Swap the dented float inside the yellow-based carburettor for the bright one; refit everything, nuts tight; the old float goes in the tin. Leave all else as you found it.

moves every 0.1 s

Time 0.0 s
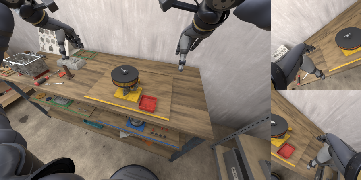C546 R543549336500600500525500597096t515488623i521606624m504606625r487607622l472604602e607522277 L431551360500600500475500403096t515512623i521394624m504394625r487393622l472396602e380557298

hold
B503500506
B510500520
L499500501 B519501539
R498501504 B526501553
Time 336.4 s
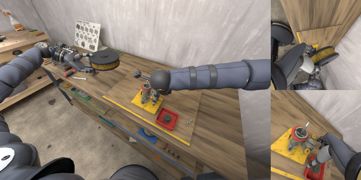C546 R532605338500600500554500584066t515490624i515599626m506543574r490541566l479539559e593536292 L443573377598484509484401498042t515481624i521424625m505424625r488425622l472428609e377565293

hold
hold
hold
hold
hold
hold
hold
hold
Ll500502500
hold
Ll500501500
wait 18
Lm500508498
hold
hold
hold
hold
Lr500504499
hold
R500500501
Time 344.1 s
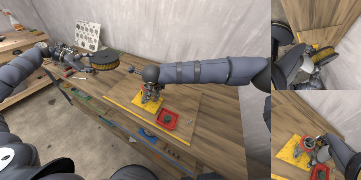C546 R526606347500600500554500584067t516491624i515603625m506543574r490541566l479539559e585537296 L443573377598484509484401498042t515481624i521424625m504424625r487425621l472428609e378565292

R508499486
R507500489
R506500488 Ll501501500
R505500485i497495502
R503500485i496492503
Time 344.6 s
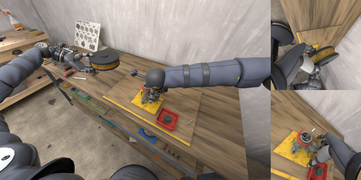C546 R529605340500600501553499585072t515491624i518613621m506543574r490541566l479539559e589536293 L443573377598484509484401498042t515481624i521424625m504424625r487425621l472428609e377565292

R502500486i496487504 Ll500501500
R506501490i496484505
R510501496i499487504
R509501500i500501500
R505500500i501507498
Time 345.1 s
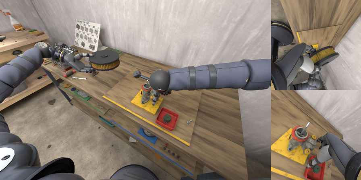C546 R532605338500600500554500584064t515491624i514597626m506543574r490541566l479539559e593536292 L443573377598484509484401498042t515481624i521424625m504424625r487425621l472428609e377565292

Ri501508498
Lt498478494
hold
Ll500501500
Lt499478495
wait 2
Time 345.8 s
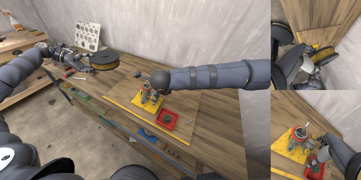C546 R532605338500600500554500584067t515491624i515603625m506543574r490541566l479539559e593536292 L443573377598484509484401498042t515481624i521424625m504424625r487425621l472428609e377565293

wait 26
Ll500501500
hold
hold
hold
hold
hold
R500500501
R501500508
R501501516e496500502
R498501519e492500504
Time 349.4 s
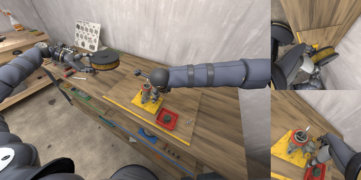C546 R532606343500600500554500584067t515491624i515603625m506543574r490541566l479539559e592536293 L443573377598484509484401498042t515481624i521424625m504424625r487425621l472428609e377565293

R494500517
R493499512
R493499510
R495499512t505505502
R497500514t507507503
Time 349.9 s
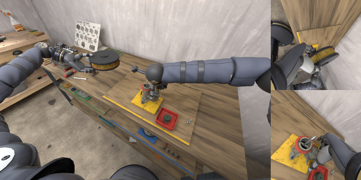C546 R529606348500600499553501585075t509483621i515603625m506543574r490541566l479539559e588537296 L443573377598484509484401498042t515481624i521424625m504424625r487425621l472428609e377565293

R500500513t509511504
R502500512t510515506
R496501508t505516505
R488500500t500506502
R489498489t497498499
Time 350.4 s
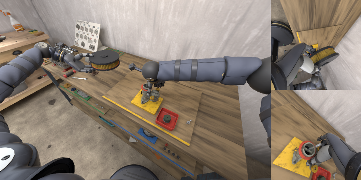C546 R526606352500600500554500584063t519496625i515603625m506543574r490541566l479539559e584538297 L443573377598484510484401498042t515481624i521424625m504424625r487425621l472428609e377565292

R495498482t496495499e501494498
R502498480
R507499482
R509499486
R507500489
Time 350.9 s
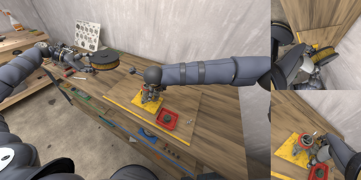C546 R527605344500600500554500584069t515491624i517606624m506543574r490541566l479539559e587536295 L443573377598484509484401498042t515481624i521424625m504424625r487425621l472428609e377565292

R506500488
R504501486i498495502
R502501485i496492503
R500501487i497489504
R504501492i499487504
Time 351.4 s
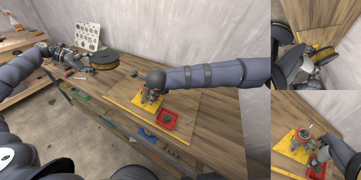C546 R529605339500600501554499584068t515491624i513605624m506543574r490541566l479539559e589536294 L443573377598484509484401498042t515481624i521424625m504424625r487425621l472428609e377565293

R511500497i501491503
R511500499i501501500
Ri501504499
Ri501505499
hold
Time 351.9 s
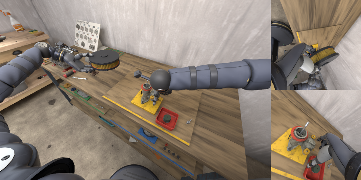C546 R532605338500600500554500584066t515491624i515601625m506543574r490541566l479539559e593536292 L443573377598484509484401498042t515481624i521424625m504424625r487425621l472428609e377565293

hold
hold
hold
hold
hold
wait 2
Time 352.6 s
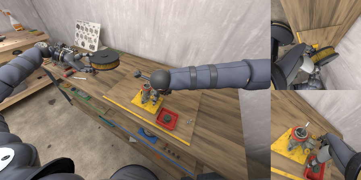C546 R532605338500600500554500584067t515491624i515603625m506543574r490541566l479539559e593536292 L443573377598484509484401498042t515481624i521424625m504424625r487425621l472428609e377565293

hold
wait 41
R500490502500498500500t500505501i500495501 Lr501503500
R501482505500494500500t500513501i500486501
R501484506500485500500t500512500i500486500e512491491
R502491505500476500500t500509499i500490499e519494487 Lr500504499
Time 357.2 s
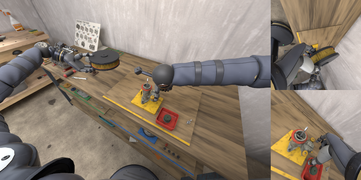C546 R532600340500600500545500590050t515502625i515590626m506543574r490541566l479539559e596533290 L443573377598484509484401498042t515481624i521424625m504424625r488425622l472428609e377565293

R502496505500471500500t500509500i500489500e522499486
R502497506500469500500t500512500i500487500e525504485
R502497507501469501500t500512500i500487500e522506486 Ll501501500
R502498508501470501500t500510500i500495500
R502498508500470500500t500508500i500495500
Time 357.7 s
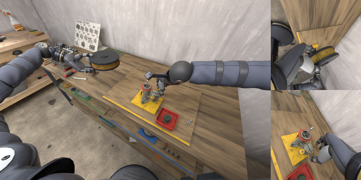C546 R533599344500600500491500600026t515517625i515574625m506543574r490541566l479539559e607535283 L443573377598484509484401498042t515481624i521424625m504424625r488425621l472428609e377565293

R501499508500470500500t500500499i501496500 Lt500478494l500501500
R501498509500470500500t500501500i500497500
R502498509500469500500t500502500i500498500
R502498508500469500500t500508499i500494499m500500499r500500499l500500499
R502499508501470500500t500501500i500499500m499500500r500500501l500500501
